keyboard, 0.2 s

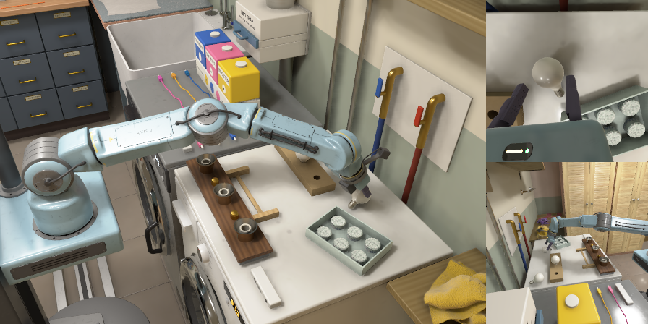R 327 821 927, 50 85 17, 53 -14 -84, 65. Base. Camera 883, 0 61 79, 100 0 0

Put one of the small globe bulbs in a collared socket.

> d7 f14 w5
